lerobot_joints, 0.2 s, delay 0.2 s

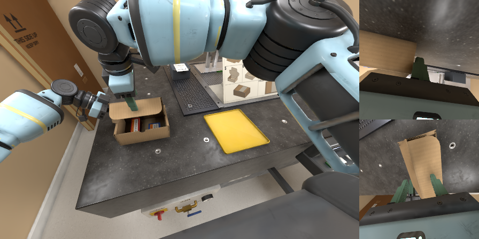R joints 143 3 -96 76 98 -86 -15, 557 46 165, 26 -1 -97, -96 4 -26, 56. L joints 106 29 -73 56 121 -73 -73, 658 123 30, -1 -77 -64, 100 -2 1, 0. Torso joints 360. Base. Head -14 46. Camera 208 -20 400, 68 -17 -72, -25 -97 0
{"right_j1.pos": 142.5, "right_j2.pos": 2.5, "right_j3.pos": -96.3, "right_j4.pos": 75.9, "right_j5.pos": 98.2, "right_j6.pos": -86.3, "right_j7.pos": -15.3, "right_grip.pos": 51, "left_j1.pos": 106.3, "left_j2.pos": 28.9, "left_j3.pos": -72.8, "left_j4.pos": 56.4, "left_j5.pos": 121.0, "left_j6.pos": -72.6, "left_j7.pos": -72.9, "left_grip.pos": 0, "t1.pos": 360.4, "forward.pos": 0.0, "left.pos": 0.0, "turn_left.pos": 0.0, "pan.pos": -14.4, "tilt.pos": 45.8}

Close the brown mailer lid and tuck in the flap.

{"right_j1.pos": 140.2, "right_j2.pos": 3.4, "right_j3.pos": -99.5, "right_j4.pos": 81.1, "right_j5.pos": 96.1, "right_j6.pos": -82.1, "right_j7.pos": -11.1, "right_grip.pos": 51, "left_j1.pos": 106.3, "left_j2.pos": 28.8, "left_j3.pos": -72.7, "left_j4.pos": 56.3, "left_j5.pos": 121.0, "left_j6.pos": -72.7, "left_j7.pos": -72.9, "left_grip.pos": 0, "t1.pos": 360.0, "forward.pos": 0.0, "left.pos": -0.1, "turn_left.pos": 0.0, "pan.pos": -14.5, "tilt.pos": 45.7}
